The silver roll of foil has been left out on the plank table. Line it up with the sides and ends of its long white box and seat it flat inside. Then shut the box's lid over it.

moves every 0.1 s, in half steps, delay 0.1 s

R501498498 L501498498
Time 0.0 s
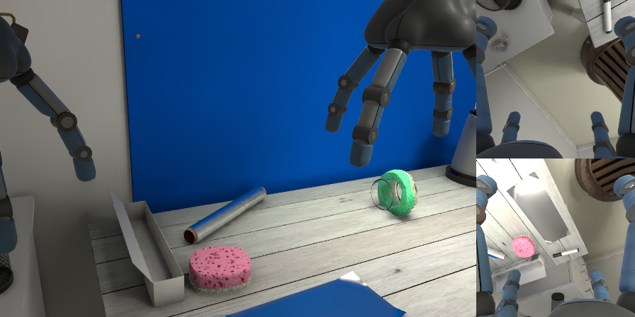C518 R556528366500600500426500433195t500390679i609500679m500609679r391500679e653436395 L437537335500600500574500567195t500610679i610500679m500390679r390500679e441473230

R496498501500504500500t500506500i494500500m500494500r506500500
R490500509500508500500t500512500i489500500m500489500r511500500 L499494496
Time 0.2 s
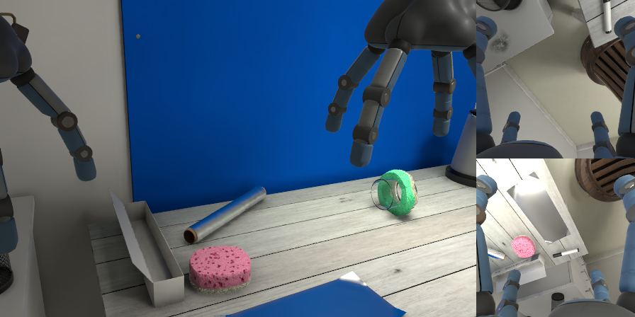C518 R556528366500600500426500433195t500391679i609500679m500609679r391500679e653436395 L437536335500600500574500567195t500610679i610500679m500390679r390500679e441473230

R481500523500516502500t500511500i489500500m500489500r511500500 L499492496
R470500538499526504500t500508500i489500500m500489500r511500500 L499490496
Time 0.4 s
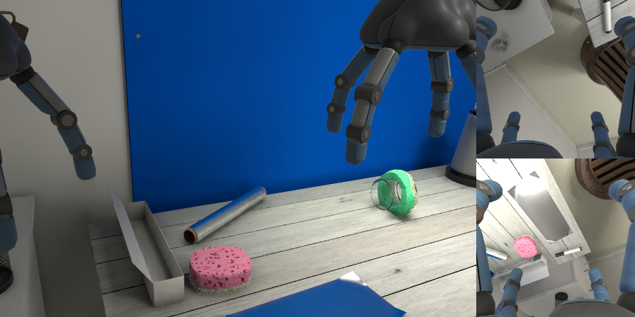C518 R554528368500600499423499436181t500400679i601500679m500601679r400500679e653437395 L437536335500600500574500567195t500610679i610500679m500390679r390500679e441473230

R460502553499538504500t500505500i489500500m500489500r511500500 L501490498
R448502571499548504500t500505500i489500500m500489500r511500500 L501490498
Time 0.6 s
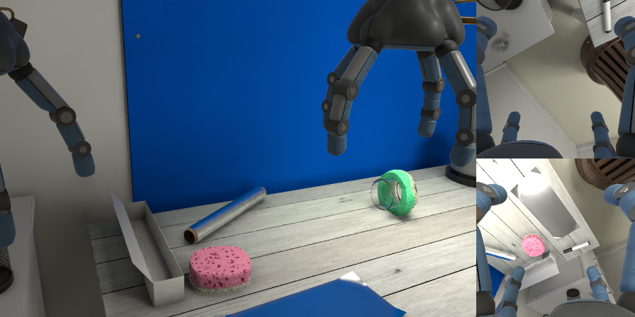C518 R550528373498600499416498446170t500404679i594500679m500594679r406500679e652438395 L437535335500600500574500567195t500610679i610500679m500390679r390500679e441472230

R439502579500554506500t500506500i489500500m500489500r511500500 L501488498
R436502582500556506500t500507500i489500500m500489500r511500500 L500486498
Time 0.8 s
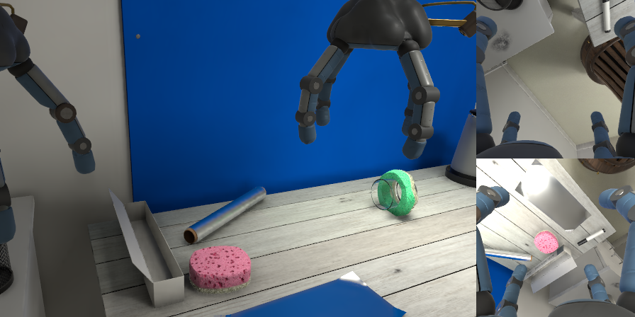C518 R544528382496600499407496464160t500408679i587500679m500587679r413500679e650442394 L437534335500600500574500567195t500610679i610500679m500390679r390500679e440472231

R438502581501556506500t500508500i489500500m500489500r511500500 L500484498
R439502579501554506500t500508500i489500500m500489500r511500500e449524502 L501482496
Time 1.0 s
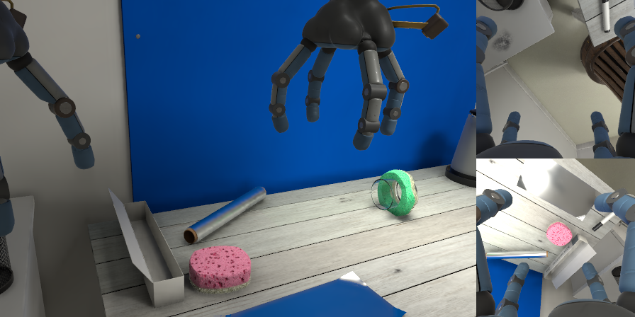C518 R535529394494600499401494491145t500414679i579500679m500579679r421500679e643448394 L437532335500600500574500567195t500610679i610500679m500390679r390500679e440472231

R439502579501556506500t500509500i489500500m500489500r511500500e446520505 L501482496
R438500581502558508500t500509500i489500500m500488500r512500500e441522504 L501482496
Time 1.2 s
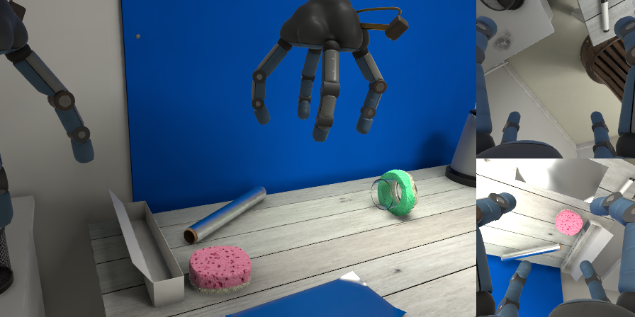C518 R530529401493600500400493507136t500418679i574500679m500574679r426500679e640449394 L437530335500600500574500567195t500610679i610500679m500390679r390500679e440471231

R436502582502556508500t500509500i488500500m500488500r512500500e437520503 L501482498
R436502584502556508500t500509500i488500500m500488500r512500500e431516503 L501480498
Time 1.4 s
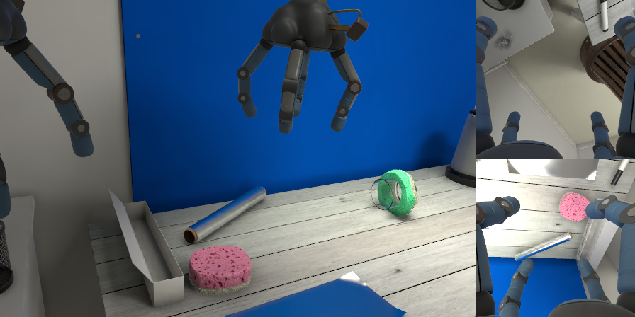C518 R523530411491600501405491529123t500424679i567500679m500566679r434500679e634451394 L437529335500600500574500567195t500610679i610500679m500390679r390500679e439471231

R436504582501556506500t500510500i495500500m500495500r505500500e427512504 L501480498
R438504581501556506500t500512500i495500500m500495500r505500500e425506504 L499482496
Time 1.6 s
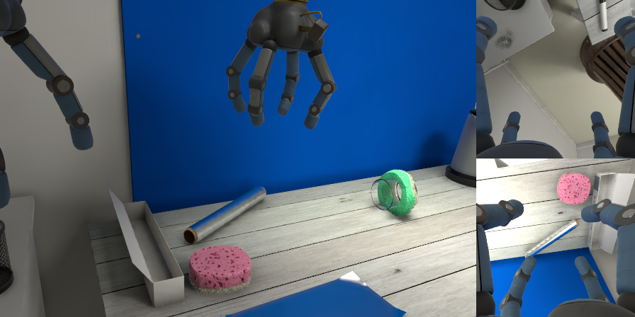C518 R515530420489599503413489549110t500430679i560500679m500560679r440500679e627453395 L437526335500600500574500567195t500610679i610500679m500390679r390500679e439470231

R437506580502556508500t500512500e420502503 L499484496
R437508580502556508500t500503499i491500498m500492498r508500498e416498502 L501484498
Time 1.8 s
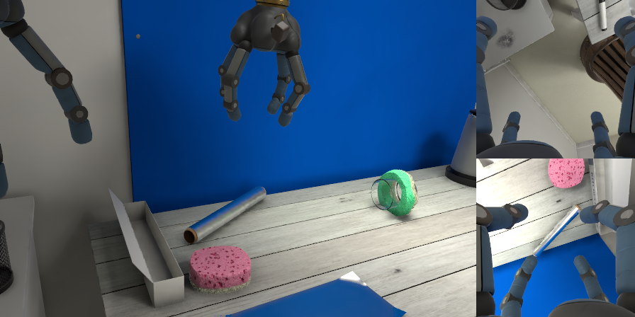C518 R508531430488599504426488567101t500438679i558500679m500558679r442500679e619454395 L437525335500600500574500567195t500610679i610500679m500390679r390500679e438470231

R437510580504556507500t500510497i482500495m500482495r518500495e409496500 L501486498
R439512579503554505500t500504499i497500499m500497499r503500499e403488500 L501488498
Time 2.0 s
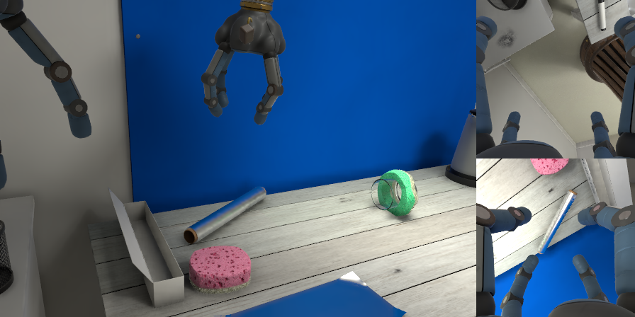C518 R501533439488599506443488581093t500441679i553500678m500553678r447500678e610453396 L437523335500600500574500567195t500610679i610500679m500390679r390500679e438469231

R447510569503546505500t500501501i507500502m500506502r493500502e408486496 L501488498
R456506556503538505500e420484495 L501490498
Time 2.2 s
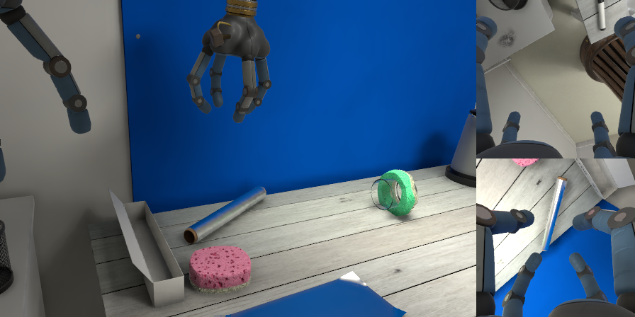C518 R495534448488599509461487591082t500446678i548500677m500548677r452500677e600452396 L437522335500600500574500567195t500610679i610500679m500390679r390500679e437469231

R468504539503528505500t500499501m500506501r494500501 L503490495
R481500523503518503500i502500500 L503492495
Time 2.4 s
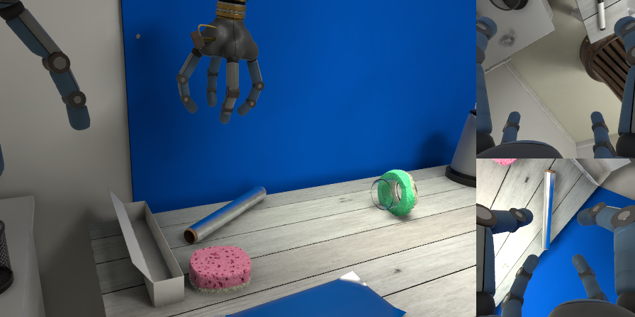C518 R490536455488599510476487596092t500444679i556500679m500555679r444500679e589450395 L437521335500600500574500567195t500610679i610500679m500390679r390500679e437469231

R491496513505510503500 L503494497
hold
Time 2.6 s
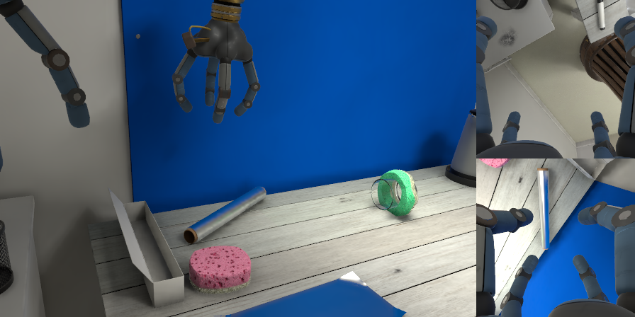C518 R489536457488599511480486597092t500444679i556500679m500556679r444500679e587450395 L437520335500600500574500567195t500610679i610500679m500390679r390500679e437468231

R501498498 L502498500
hold
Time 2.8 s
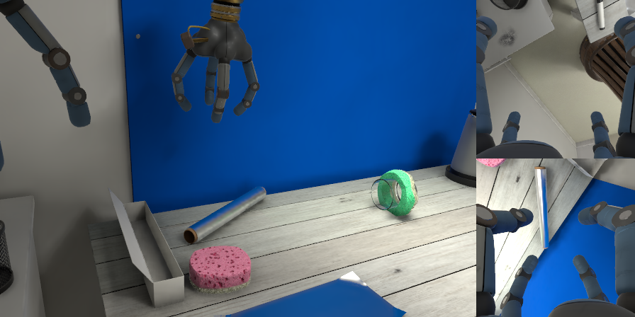C518 R488536457487598512480485597093t500444679i556500679m500556679r444500679e587450395 L437520335500600500574500567195t500610679i610500679m500390679r390500679e437468231

R501498498500500500500
hold
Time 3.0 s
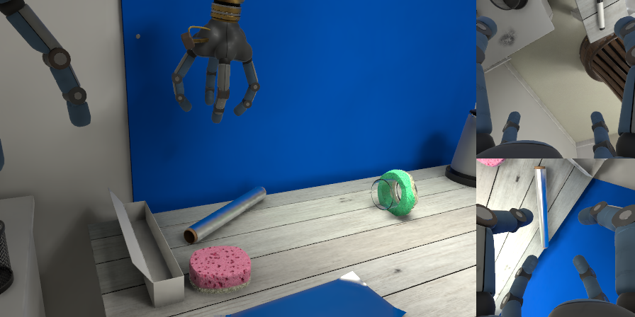C518 R489536457487598513480485597093t500444679i556500679m500556679r444500679e587450395 L437520335500600500574500567195t500610679i610500679m500390679r390500679e437468232

L501498496
L503496495
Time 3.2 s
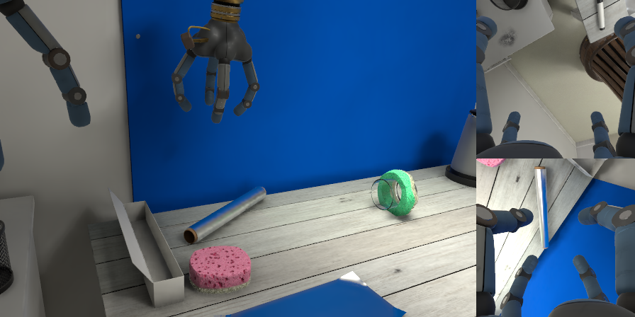C518 R488536457487598512480485597093t500444679i556500679m500556679r444500679e587450395 L437520335500600500574500567195t500610679i610500679m500390679r390500679e437468232

hold
hold
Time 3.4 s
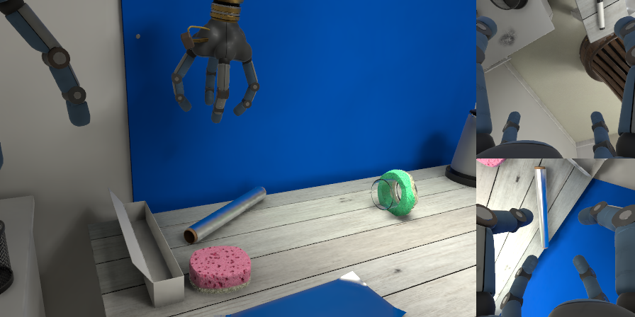C518 R488536457487598512480485597093t500444679i556500679m500556679r444500679e587450395 L437520335500600500574500567195t500610679i610500679m500390679r390500679e437468231

R501498498
R501500498 L501502498
R501508498e483504498 L501510498e495502505
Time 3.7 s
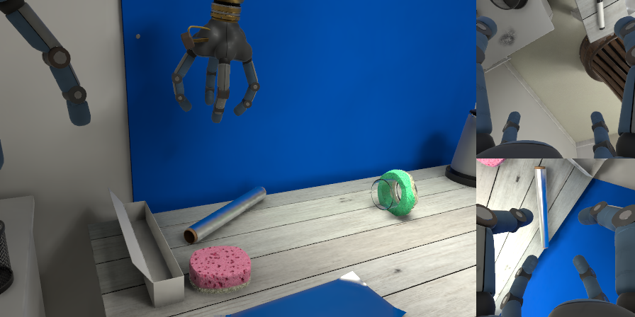C518 R488536457487598512480485597093t500444679i556500679m500556679r444500679e587450395 L437520335500600500574500567195t500610679i610500679m500390679r390500679e437468231

R501518498e483516498 L501518496e495514505
R501528496e485526500 L501528496e498528507
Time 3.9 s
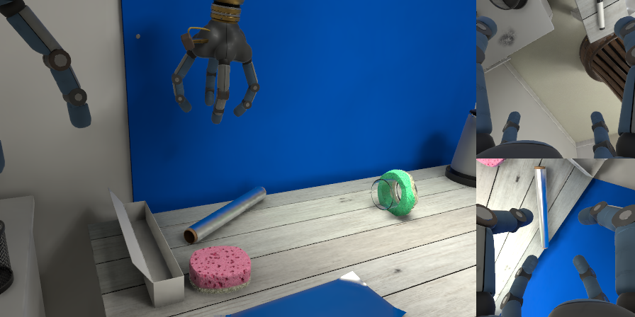C518 R488537457487598512480485597093t500444679i556500679m500556679r444500679e587450395 L437521335500600500574500567195t500610679i610500679m500390679r390500679e437469231

R501536498e485534500 L501536498e500536506
R501542498e483540496 L501544498e500540506
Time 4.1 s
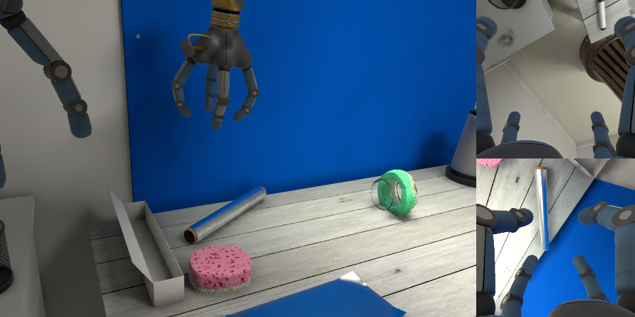C518 R488540457487598512480485597093t500444679i556500679m500556679r444500679e587454395 L437524334500600500574500567195t500610679i610500679m500390679r390500679e437472231

R501546498e482540494 L501548498e501542506
R501542498e484538496 L501544498e500538506
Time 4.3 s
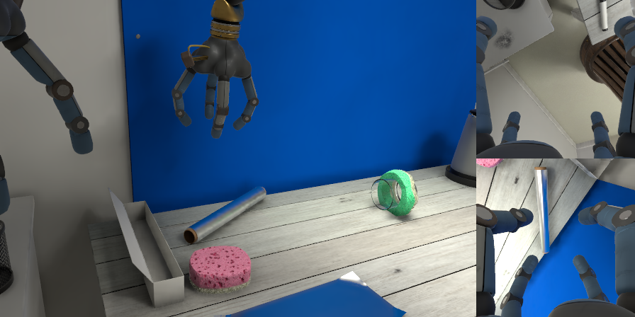C518 R488545457487598512480485597093t500444679i556500679m500556679r444500679e586458395 L437529334500600500574500567195t500610679i610500679m500390679r390500679e437477231

R503536497e485536498 L501538498e498536507
R503536497e485536498 L501536498e500536506
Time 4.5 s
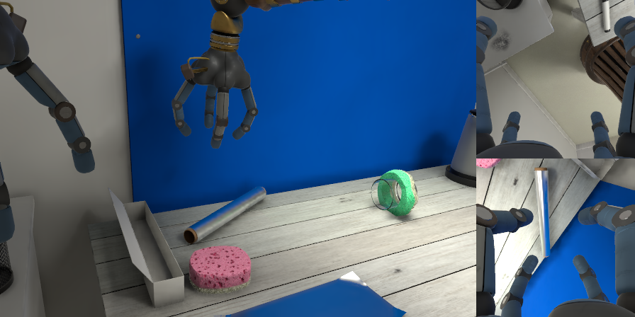C518 R488552457487598512480485597093t500444679i556500679m500556679r444500679e586465395 L437536334500600500574500567195t500610679i610500679m500390679r390500679e437484231

R503534497e485534500 L501534498e500536506
R501536498e485534500 L501536498e500536506
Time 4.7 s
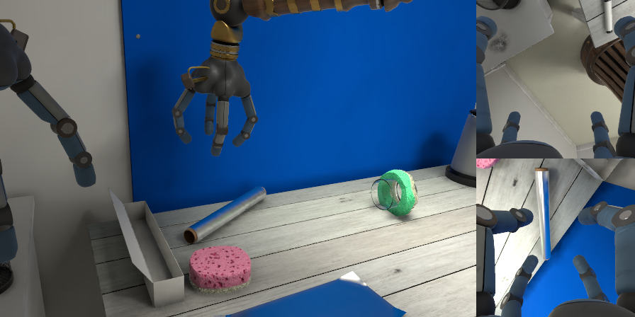C518 R488555457487598512480485597093t500444679i556500679m500556679r444500679e586468394 L437539334500600500574500567195t500610679i610500679m500390679r390500679e437486231

R501536498e485534500 L501536498e498536507
R501538498e485536498 L501538498e498538507
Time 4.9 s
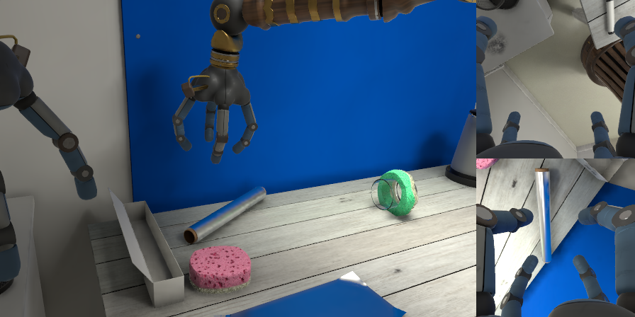C518 R488560457487598512480485597093t500444679i556500679m500556679r444500679e586474395 L437545334500600500574500567195t500610679i610500679m500390679r390500679e437493231

R501538498e485538498 L500540498e500538506
R503536497e487538497 L501538498e500538506
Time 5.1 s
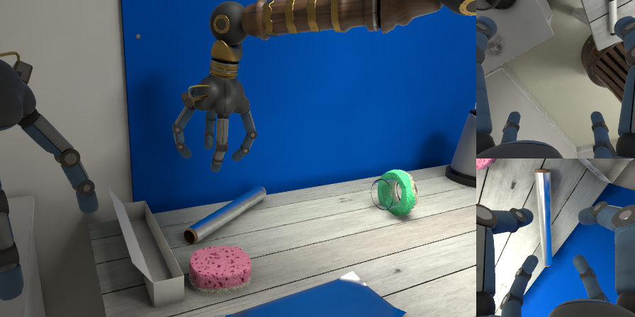C518 R488564457487598512480485597093t500444679i556500679m500556679r444500679e586476395 L437548334500600500574500567195t500610679i610500679m500390679r390500679e437495231

R503536497e487536497 L501538498e500536506
R501536498e485534498 L502536500e498534507
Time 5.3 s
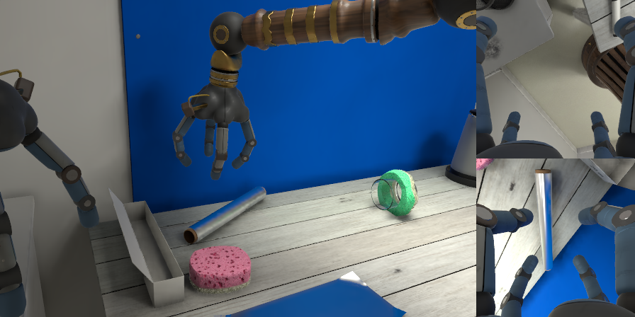C518 R488568457487598512480485597093t500444679i556500679m500556679r444500679e586481395 L437553334500600500574500567195t500610679i610500679m500390679r390500679e437499231

R501536498e485534498 L501536498e498536507
R501536498e485536498 L501536498e500538506
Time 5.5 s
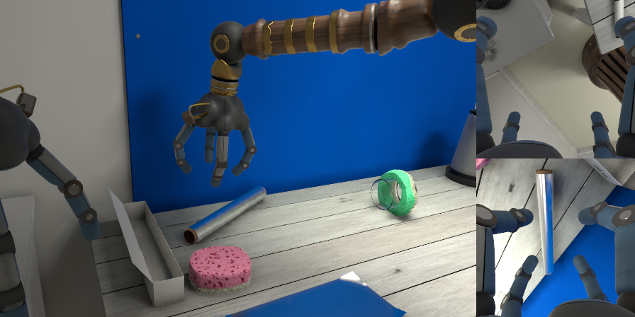C518 R488573457487598512480485597093t500444679i556500679m500556679r444500679e586485395 L437557334500600500574500567195t500610679i610500679m500390679r390500679e437503231

R501536498e487536497 L501536498e500538506
R501534498e487536499 L501534498e498536507
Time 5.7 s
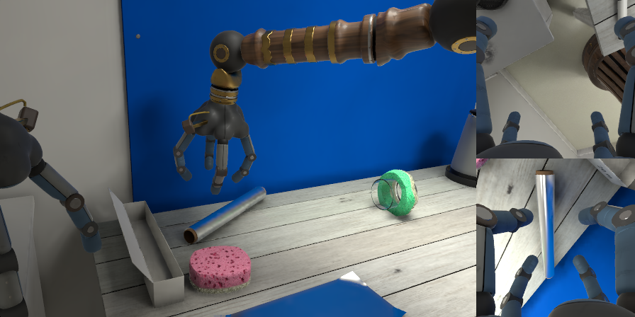C518 R488577457487598512480485597093t500444679i556500679m500556679r444500679e586489395 L437561334500600500574500567195t500610679i610500679m500390679r390500679e437508231

R503536497e487536499 L501538498e498536507
R503536497e487536497 L501538498e500536506
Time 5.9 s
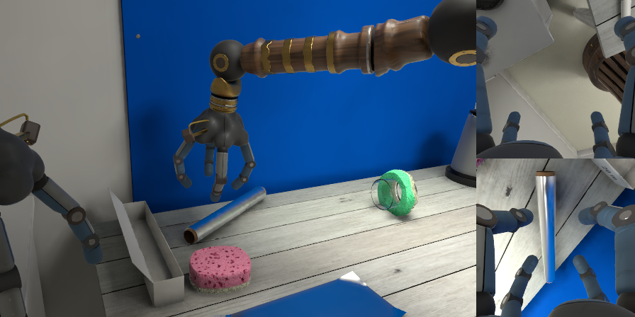C518 R488581457487598512480485597093t500444679i556500679m500556679r444500679e586494395 L437565334500600500574500567195t500610679i610500679m500390679r390500679e437512231

R501534498e485534498 L501534498e500534506
R501532498e485532500 L502532500e498534507
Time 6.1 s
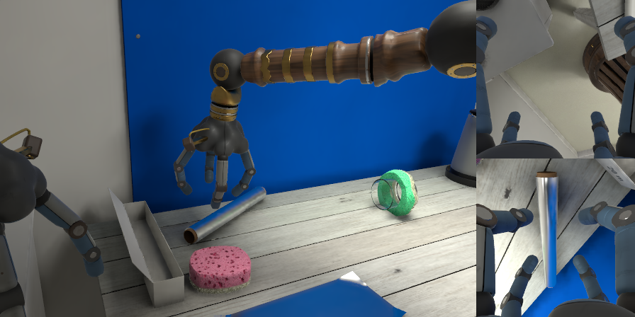C518 R488586457487598512480485597093t500444679i556500679m500556679r444500679e586498395 L437570334500600500574500567195t500610679i610500679m500390679r390500679e437517231

R501526498e490532500 L502528500e496532507
R501518498e490526502 L501520498e496526507
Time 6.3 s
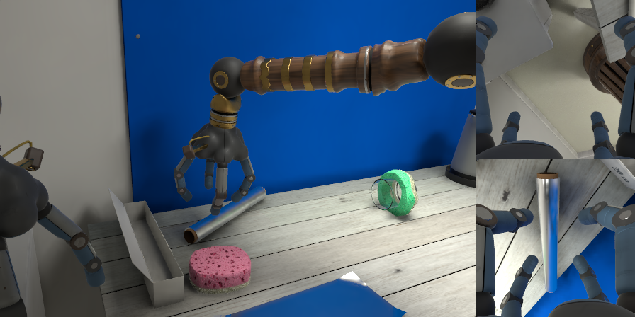C518 R488591457487598512480485597093t500444679i556500679m500556679r444500679e586504395 L437575334500600500574500567195t500610679i610500679m500390679r390500679e437523231

Re488512501 L501508498
hold
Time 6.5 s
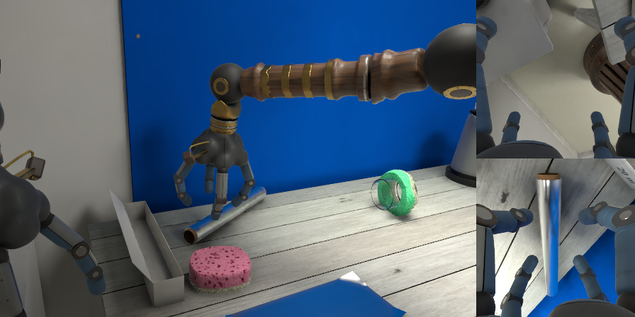C518 R488592457487598512480485597093t500444679i556500679m500556679r444500679e587506395 L437576334500600500574500567195t500610679i610500679m500390679r390500679e437524231

hold
hold
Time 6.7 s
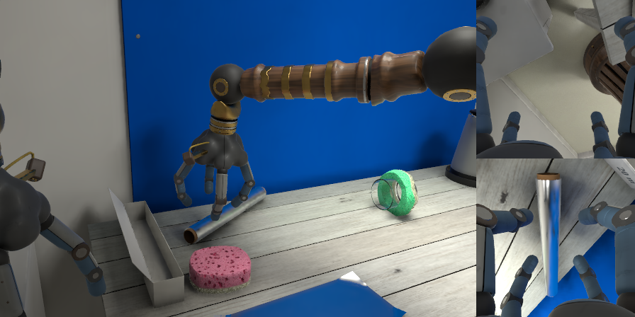C518 R488592457487598513480485597093t500444679i556500679m500556679r444500679e587506395 L437576334500600500574500567195t500610679i610500679m500390679r390500679e436524231

hold
R501502498t500501500i499500500
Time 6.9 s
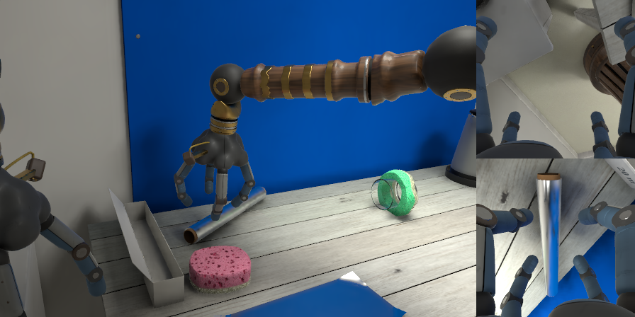C518 R488592457487598512480485597093t500444679i556500679m500556679r444500679e587506395 L437576334500600500574500567195t500610679i610500679m500390679r390500679e436524231

R505514497t500506500i495500500m500495500r505500500
R509526496
